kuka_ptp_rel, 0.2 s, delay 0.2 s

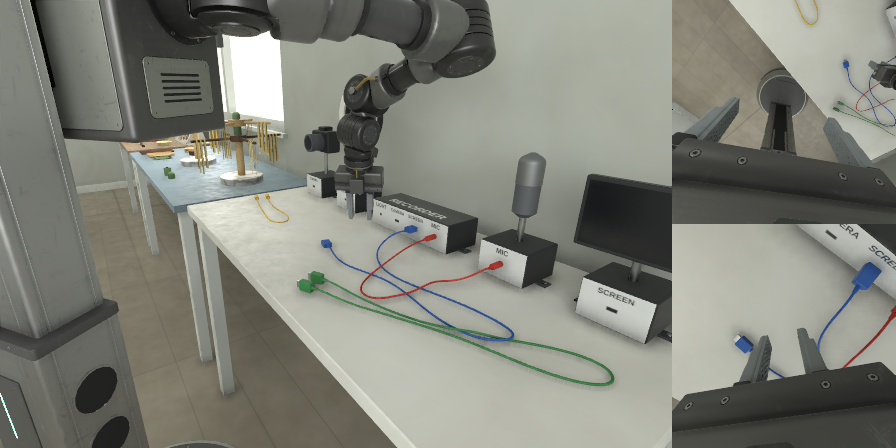R joints 83 44 -111 112 -61 -24 144, 481 -286 88, 20 3 -98, 17 -99 0, 35. L joints 157 7 -127 119 -33 47 -156, 381 73 482, 0 0 -100, 0 -100 0, 110. Torso joints 824. Base. Camera -382 -575 392, 87 36 -34, 38 -93 -1

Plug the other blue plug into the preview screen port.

R: PTP_REL {A1 -2.04, A2 -2.00, A3 -0.70, A4 0.21, A5 2.92, A6 -1.66, A7 -8.82}
L: PTP_REL {A1 -0.07, A2 -0.10, A3 0.05, A4 -0.01, A5 0.01, A6 -0.07, A7 0.09}
